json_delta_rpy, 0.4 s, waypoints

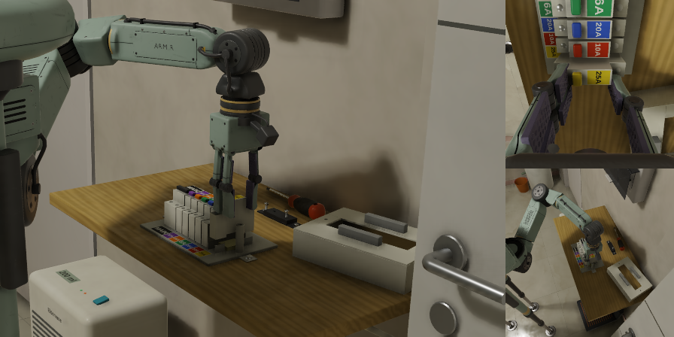R 546 -212 92, 0 -1 -100, 93 -36 0, 43. Base. Camera -564 -897 543, 82 49 -29, 52 -85 3

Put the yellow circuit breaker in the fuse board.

{"arm": {"position": {"x": 0.2, "y": 1.3, "z": -6.3}, "rotation": {"roll": 0.1, "pitch": 0.0, "yaw": -0.1}, "grip": 0.27}, "base": {"forward": -0.2, "left": 0.1, "turn_left": 0.0}}
